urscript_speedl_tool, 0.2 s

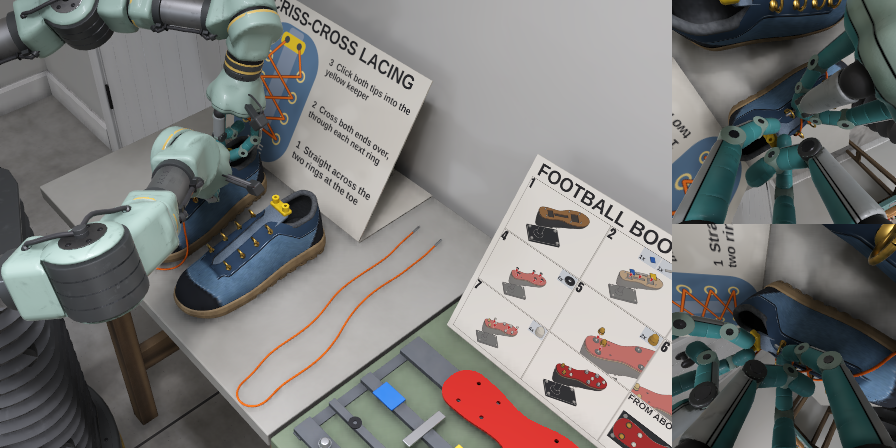R -204 888 1034, 1 72 70, -78 44 -45, 8, tips 0 24 112, 6 3 144, -4 3 144. L -184 860 1062, -26 96 -11, -52 -23 -82, 21, tips 0 -28 101, 12 -7 147, -12 -6 147. Base. Camera 1000, 0 70 72, 100 0 0

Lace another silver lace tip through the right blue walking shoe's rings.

speedl(in_tool([0.001, -0.007, 0.004, 0.40, -0.15, -0.43]), a=5) # right
rq_move(227) # right
set_thumb([0.000, 0.000, 0.000]) # right
set_index([0.000, 0.000, 0.000]) # right
set_middle([0.000, 0.000, 0.000]) # right
speedl(in_tool([0.000, 0.000, 0.000, 0.00, 0.00, 0.00]), a=5) # left
rq_move(218) # left
set_thumb([0.000, 0.000, 0.000]) # left
set_index([0.000, 0.000, 0.000]) # left
set_middle([0.000, 0.000, 0.000]) # left
set_base([0.000, 0.000, 0.00])
